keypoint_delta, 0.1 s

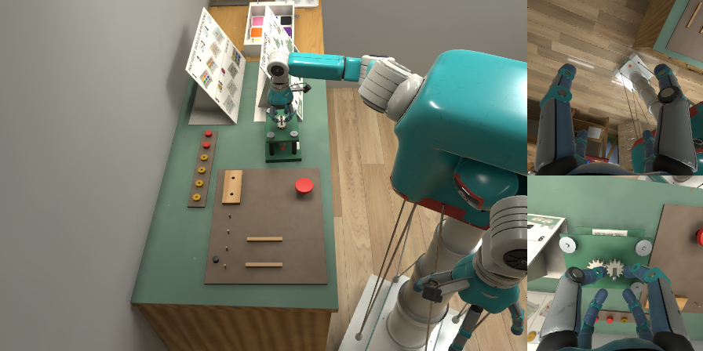R 2 1001 1091, 1 100 1, -67 1 -74, 36, tips 0 -24 123, 25 0 123, 0 25 123, -25 0 123. L 276 658 264, 0 100 0, -88 0 48, 126, tips 0 73 123, 73 0 123, 0 -73 123, -73 0 123. Base. Camera 1165, -4 77 64, 100 6 0

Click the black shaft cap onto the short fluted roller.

R487479474496500492505500507t500505498i492500498m500493498r507500498 B500500500
